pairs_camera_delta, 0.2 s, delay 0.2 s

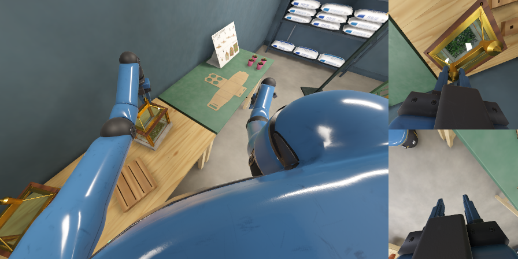R 420 -137 931, 0 53 84, -28 -81 51, 46. L -270 -165 735, 0 54 84, -97 21 -14, 26. Base. Camera 816, 0 -54 -84

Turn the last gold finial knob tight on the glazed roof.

R: position x=+0 y=+0 z=+0 rotation rx=+0.0 ry=+0.0 rz=-0.1 | L: position x=+0 y=+1 z=+0 rotation rx=+0.0 ry=-0.1 rz=+0.0 grip=+15 | base forward=+0 left=+0 turn_left=+0.0
